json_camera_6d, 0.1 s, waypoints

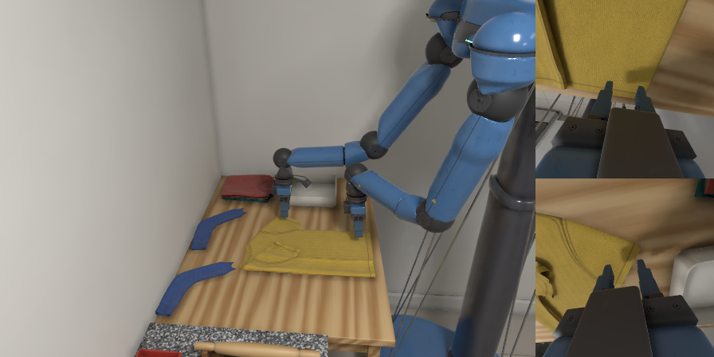R 67 123 1622, 5 88 48, 12 -48 87, 43. L 319 180 1483, 13 88 47, 12 -48 87, 41. Base. Camera 937, -5 -88 -48
{"right": {"position": [0.067, 0.123, 1.622], "rotation": [-0.992, -0.017, 0.127, 0.119, -0.481, 0.869], "gripper": 0.043}, "left": {"position": [0.319, 0.180, 1.483], "rotation": [-0.984, 0.057, 0.168, 0.121, -0.480, 0.869], "gripper": 0.041}, "base": [0.000, 0.000, 0.000]}

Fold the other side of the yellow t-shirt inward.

{"right": {"position": [0.058, 0.131, 1.628], "rotation": [-0.992, -0.020, 0.126, 0.120, -0.471, 0.874], "gripper": 0.043}, "left": {"position": [0.333, 0.182, 1.500], "rotation": [-0.980, 0.079, 0.181, 0.120, -0.488, 0.865], "gripper": 0.041}, "base": [0.000, 0.000, 0.000]}
